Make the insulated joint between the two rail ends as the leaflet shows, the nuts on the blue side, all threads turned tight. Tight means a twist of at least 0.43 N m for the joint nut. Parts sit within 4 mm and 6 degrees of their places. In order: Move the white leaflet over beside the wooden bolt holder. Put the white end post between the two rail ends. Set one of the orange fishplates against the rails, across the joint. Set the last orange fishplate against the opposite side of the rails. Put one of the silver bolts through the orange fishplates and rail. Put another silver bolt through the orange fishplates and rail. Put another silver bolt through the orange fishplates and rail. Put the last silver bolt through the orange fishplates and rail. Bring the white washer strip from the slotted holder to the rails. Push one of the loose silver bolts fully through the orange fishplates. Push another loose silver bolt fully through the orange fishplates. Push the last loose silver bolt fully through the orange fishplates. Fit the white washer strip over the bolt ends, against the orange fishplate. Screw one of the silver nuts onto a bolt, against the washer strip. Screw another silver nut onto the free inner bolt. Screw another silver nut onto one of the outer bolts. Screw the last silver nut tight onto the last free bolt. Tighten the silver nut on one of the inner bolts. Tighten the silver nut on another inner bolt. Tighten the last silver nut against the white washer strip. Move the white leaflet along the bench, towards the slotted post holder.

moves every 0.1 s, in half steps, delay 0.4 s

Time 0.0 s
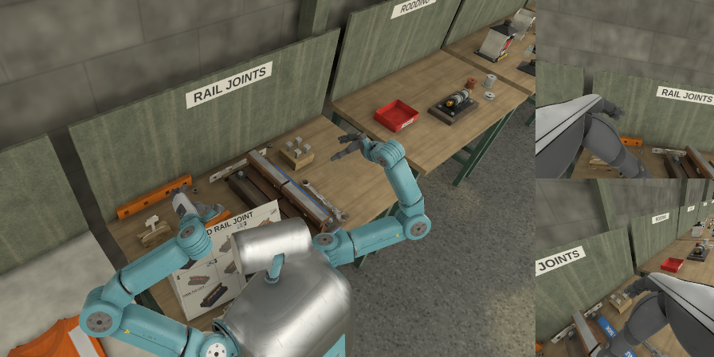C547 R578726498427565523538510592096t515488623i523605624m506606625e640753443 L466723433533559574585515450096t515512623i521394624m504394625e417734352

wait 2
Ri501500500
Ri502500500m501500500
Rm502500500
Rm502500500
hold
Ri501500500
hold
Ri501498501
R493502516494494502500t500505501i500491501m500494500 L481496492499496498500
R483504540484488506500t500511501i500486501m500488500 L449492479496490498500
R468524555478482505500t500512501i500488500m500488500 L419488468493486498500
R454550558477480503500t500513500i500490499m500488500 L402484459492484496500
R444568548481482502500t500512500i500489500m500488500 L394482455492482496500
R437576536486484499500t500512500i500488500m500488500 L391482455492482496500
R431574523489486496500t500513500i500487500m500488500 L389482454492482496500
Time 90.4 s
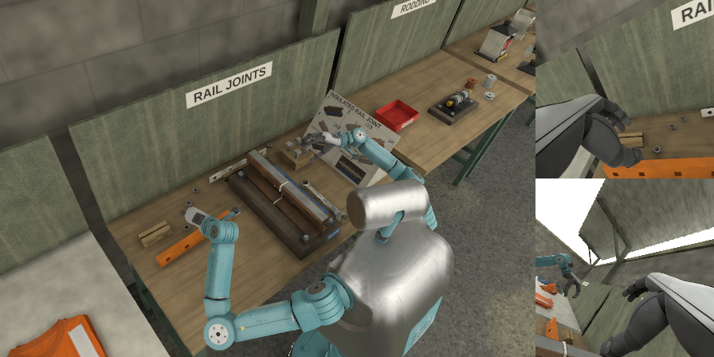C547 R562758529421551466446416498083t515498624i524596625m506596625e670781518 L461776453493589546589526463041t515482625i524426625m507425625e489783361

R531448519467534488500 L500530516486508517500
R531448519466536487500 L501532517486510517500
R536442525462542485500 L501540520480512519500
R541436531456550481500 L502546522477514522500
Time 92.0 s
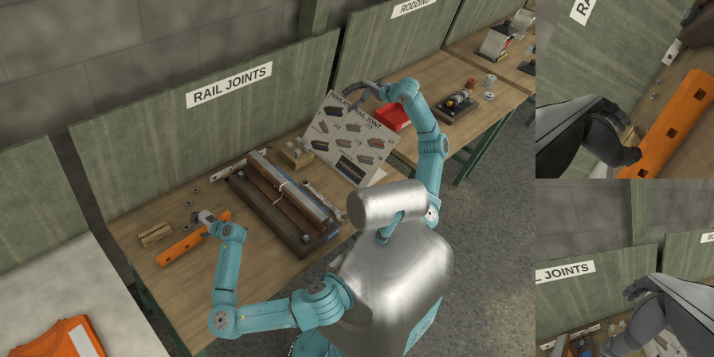C547 R592712550429571498498500600083t515498624i524596625m506596625e673735518 L459808465456589512556537426040t515481624i524426625m507426625e492791370

R498500501 L499498498
hold
R498500501
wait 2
L494522502
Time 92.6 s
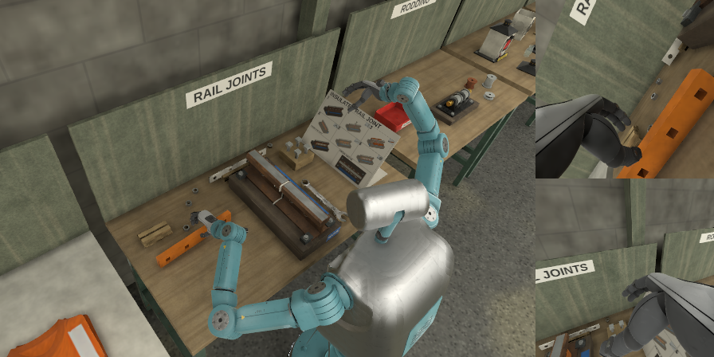C547 R592712550429571499498500600083t515498624i524596625m506596625e673734518 L458807465456589512556538426040t515481624i524426625m507426625e492791370

L490542503
L490548503e507512496
L490542503501500502500e506510498
L493536504e506510498
L494532502
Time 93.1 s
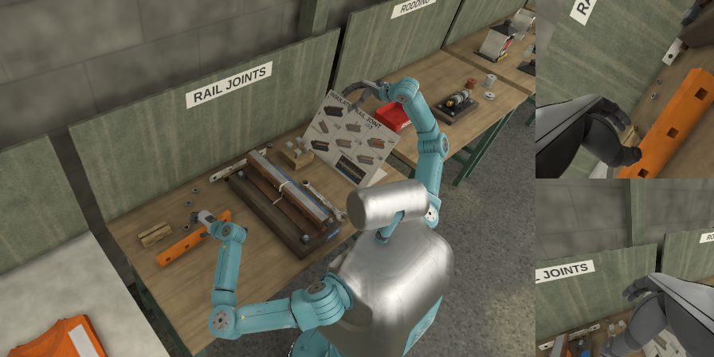C547 R592712550429571499498500600083t515498624i524596625m506596625e673734519 L458809465456589512556538426040t515481624i524426625m507426625e492791369

L494526502
L496520501
L498512501
hold
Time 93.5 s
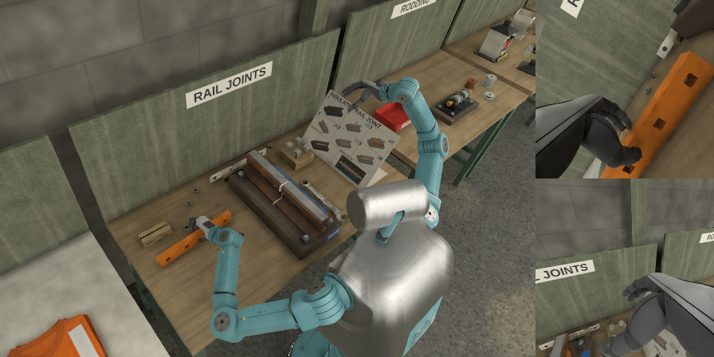C547 R592712550429571499498500600083t515498624i524596625m506596625e673734519 L456818466456589512556538426040t515481624i524426625m507426625e493794369

L500502500
hold
hold
hold
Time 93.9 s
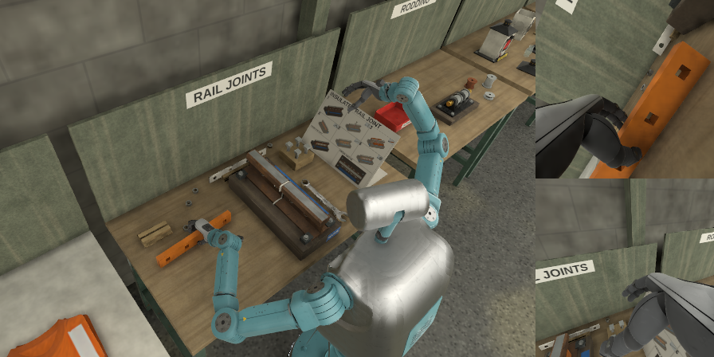C547 R592712550429571499498500600083t515498624i524596625m506596625e673734519 L455822466456589513556538426040t515481624i524426625m507426625e494795369

Lt500495500i500505500m500505500
hold
Lt500495500m500505500
Lt500496500i500505500m500505500
Lt500496500m500505500
Li500504500m500505500
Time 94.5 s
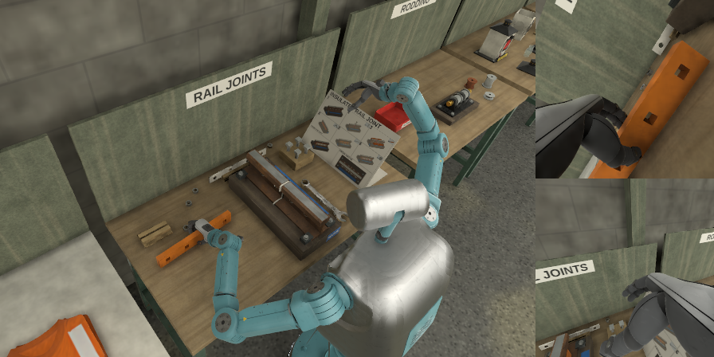C547 R592712550429571499498500600083t515498624i524596625m506596625e673734519 L455822466456589513556538426036t515479624i524428625m507428625e494796369

Lt500496500i500505500m500505500
Lt500501500m500505500
Li500505500m500500499
Lt500493498i500503499m500503498
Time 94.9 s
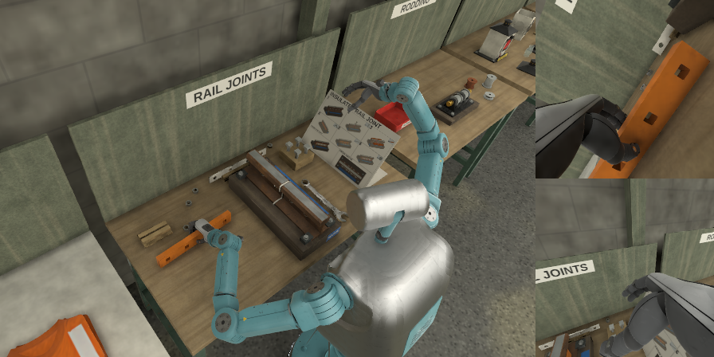C547 R592712550429571499498500600083t515498624i524596625m506596625e673734519 L455822466456589512556538426025t516474624i524433625m507434625e494796369

Lt502478494i499508497m499509496
Lt503467487i497515494m499516493
Lt504466485i497517493m499517492
Lt504467486m499517492
hold
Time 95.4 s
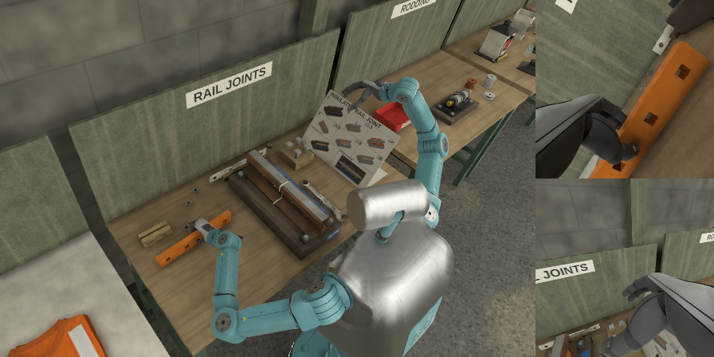C547 R592712550429571499498500600083t515498624i524596625m506596625e673734519 L455822466456589512556538426021t515473624i524437625m507436625e494795369

hold
L498480501
L500462500
L498446501
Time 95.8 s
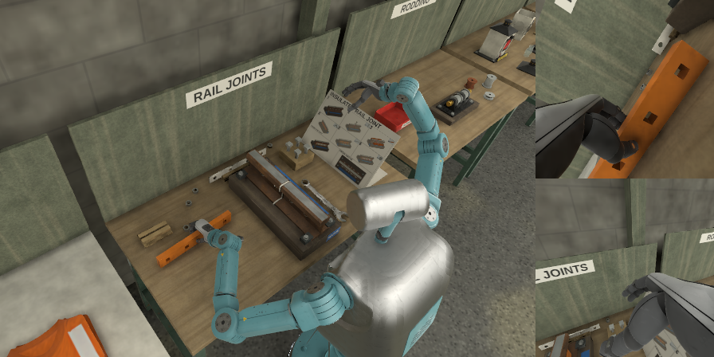C547 R592712550429571499498500600083t515498624i524596625m506596625e673734519 L455822466456589512556538426018t515470624i523437625m507437625e494795369

L503438500t502466485i498515495m499514494
L511440504503506500500
L522444508504516499500
L540448514506528501500
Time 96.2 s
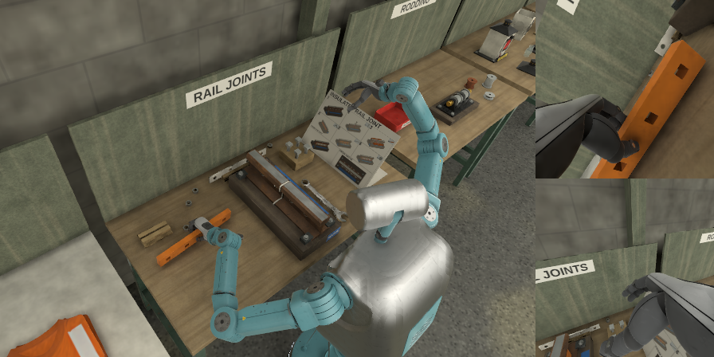C547 R592712550429571498498500600083t515498624i524596625m506596625e673734519 L455818466456589512556538426017t517471624i523439624m506439624e494794369

L556448521510540500500e490474475
L575452529513554500500e489472470
L588454534516564500500e490474472
R500500500 L597458539517570499500e490474482
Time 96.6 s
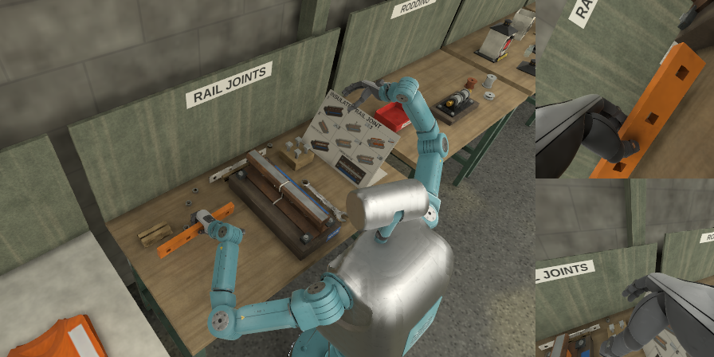C547 R592712550429571498498500600083t515498624i524596625m506596625e673734519 L458807467457589517550539423017t517471624i524439625m506440624e491791369

L601460541517572499500e488470495
L598468541517570499500e486468509
L591474542516566497500e488472523
L585478541516564497500e493488539
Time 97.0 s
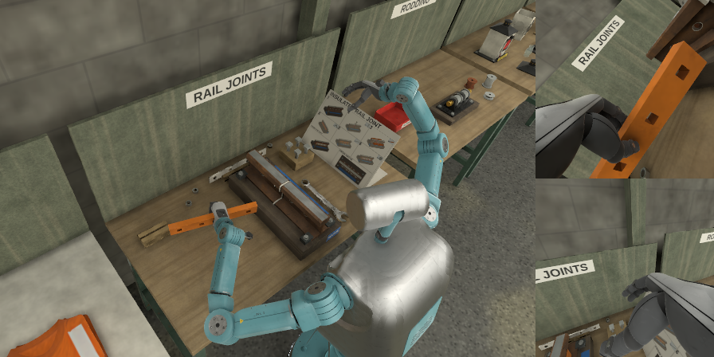C547 R592712550429571498498500600083t515498624i524596625m506596625e673734519 L475798475469586541516547413017t516471624i524439625m506439624e489786364

L585482541516562497500t501465485
L589488546516562497500
L596496551516566497500
L593506550517562499500
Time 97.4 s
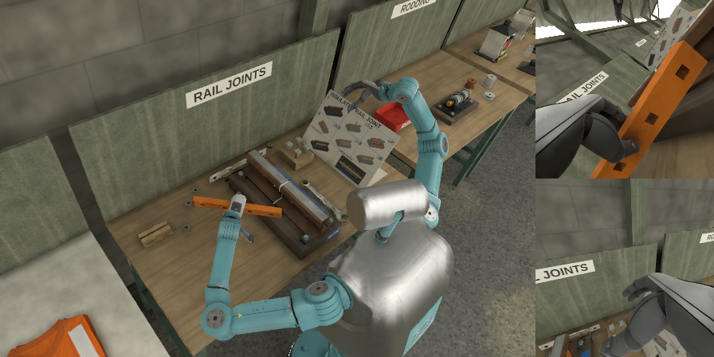C547 R592712550429571499498500600083t515498624i524596625m506596625e673734519 L496792484496580559474556422017t516471624i524439625m506439624e487780365

L574516540513544500500
L547522526507524499500
L519512510
L504502502
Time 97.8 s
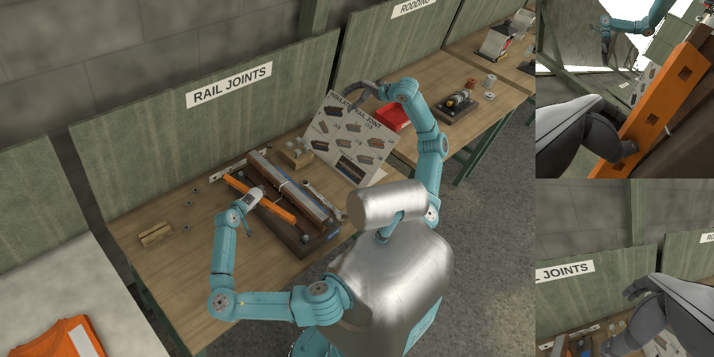C547 R592712550429571499498500600083t515498624i524596625m506596625e673734519 L516791494526573563444565448017t515471624i524439625m506439624e490786381

hold
hold
L509508505499498496500
L519520513498496494500
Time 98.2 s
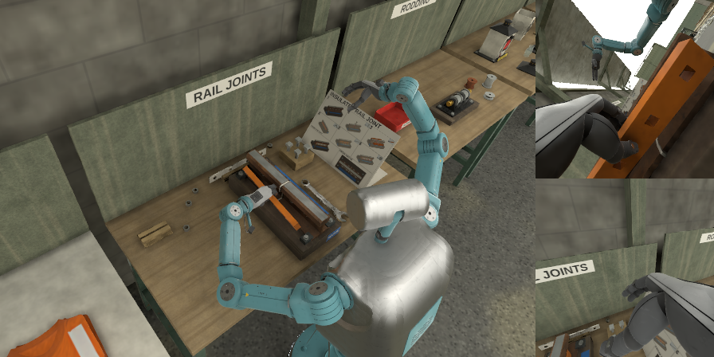C547 R592712550429571499498500600083t515498624i524596625m506596625e673734519 L525795499536570561437567461017t514472624i524440625m506439625e496792393

L521524516498494494500
L517518514499496496500
L513516510500498497500
L509512505
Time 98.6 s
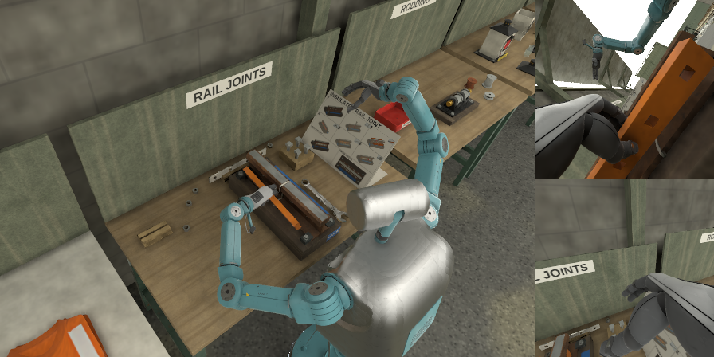C547 R592712550429571499498500600083t515498624i524596625m506596625e673734519 L527796500537570561439568459017t514472624i524440625m506439625e497793393

L503506500
Lt504464484i498513495
hold
L500498500
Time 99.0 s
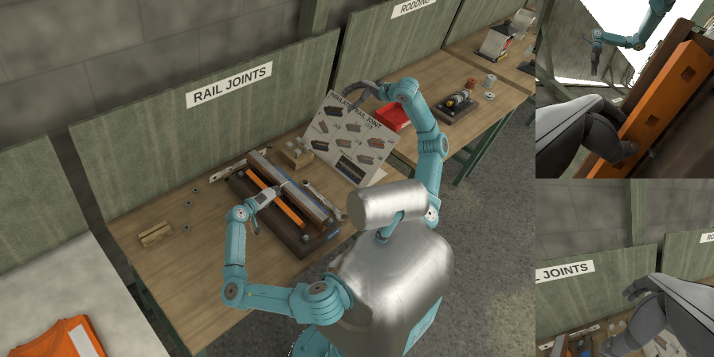C547 R592712550429571498498500600083t515498624i524596625m506596625e673734519 L530801503537569562442569457017t514472624i524440625m506439625e500796395

L501500502t503473490i498510496m499511495
Lt501490498i499503499m500504499
L503498500t500501500i500499500m500499500
Lt500501500i500499500
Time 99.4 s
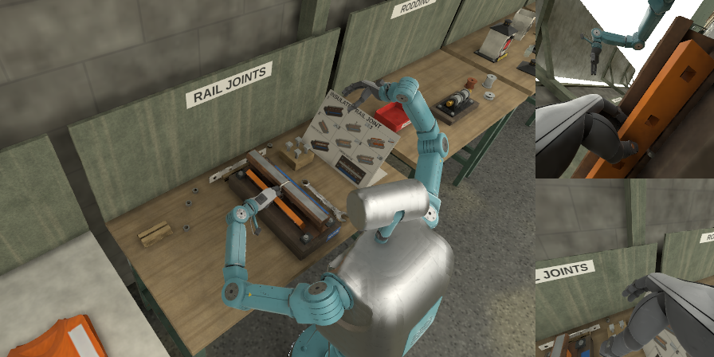C547 R592712550429571498498500600083t515498624i524596625m506596625e673734519 L530801503537569562442569457017t514471624i524440625m506439625e500797395

Lt500501499i500498500m500498500
Lt500500499i500497500m500497500
Lt500501499i500496500m500496500
Li500497500
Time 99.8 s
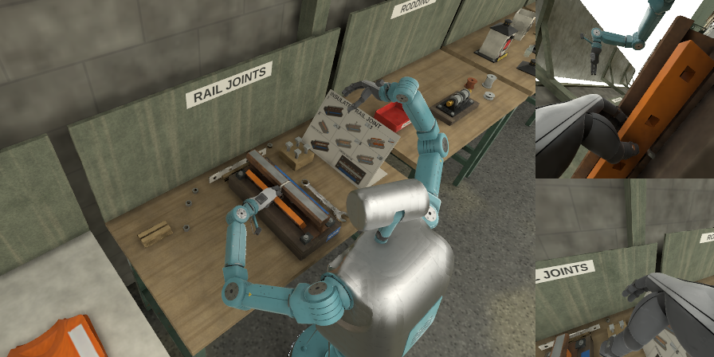C547 R592712550429571499498500600083t515498624i524596625m506596625e673734519 L530801503537569562442569457021t514474625i524439625m506438625e500797395

Li500499500
Lm500499500
Lt500504500i500496500m500495500
L500494500502500496500t501509501i500489501m500487500
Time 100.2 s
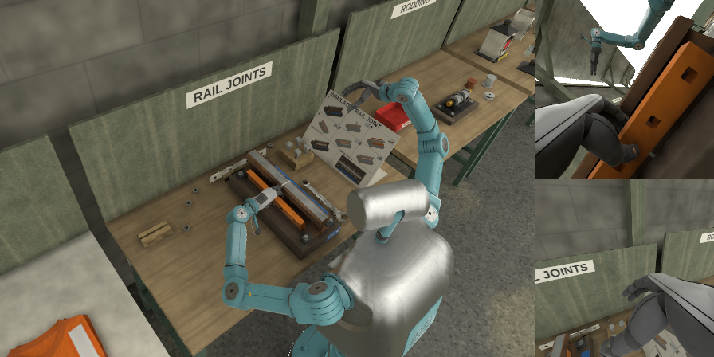C547 R592712550429571499498500600083t515498624i524596625m506596625e673734519 L531801503537569562442569457026t514476624i524435625m506434625e500797395

L501488502505502493500t501514501i500484501m500479500e500500500
L503484500509504492500t501516500i500481500m500473499
L506482501512504490500t501519499i500478500m500467498
L508480501514504489500t500515499i500475499m500467497
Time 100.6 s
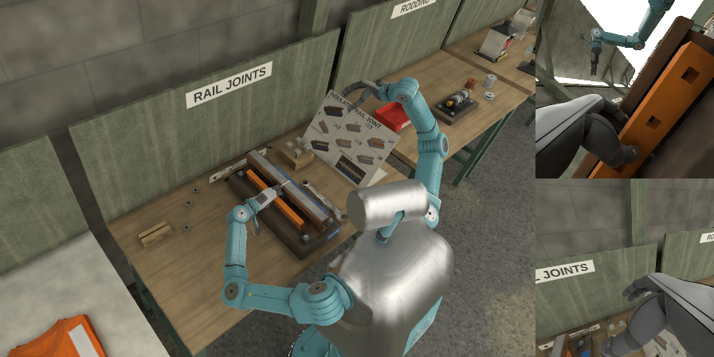C547 R592712550429571499498500600083t515498624i524596625m506596625e673734519 L530801503537569562442570458031t514479624i524433625m506433625e500797395

L510480502514504489500t500510499i500475498m500471497
L514482504512506490500i501475496m500476497
L514486507511504491500t499499500i501473495m500501501
L514486507509504492500t499496501i502472495m500514504
